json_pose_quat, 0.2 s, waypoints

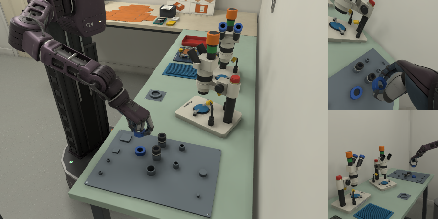R 617 -288 122, 0 0 -100, 93 36 0, 29, tips 14 17 104, 21 58 106, 5 59 105, -9 36 47, -18 35 43. Base. Camera 1045 -743 651, -48 65 -59, 81 59 0
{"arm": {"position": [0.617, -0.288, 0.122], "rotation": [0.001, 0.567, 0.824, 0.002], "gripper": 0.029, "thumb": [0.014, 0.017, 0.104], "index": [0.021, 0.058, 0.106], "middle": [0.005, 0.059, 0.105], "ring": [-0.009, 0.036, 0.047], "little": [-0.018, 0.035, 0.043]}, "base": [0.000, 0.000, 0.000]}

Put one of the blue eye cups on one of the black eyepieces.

{"arm": {"position": [0.623, -0.263, 0.109], "rotation": [0.000, 0.560, 0.828, 0.002], "gripper": 0.015, "thumb": [0.015, 0.034, 0.100], "index": [0.019, 0.049, 0.103], "middle": [0.005, 0.051, 0.102]}}
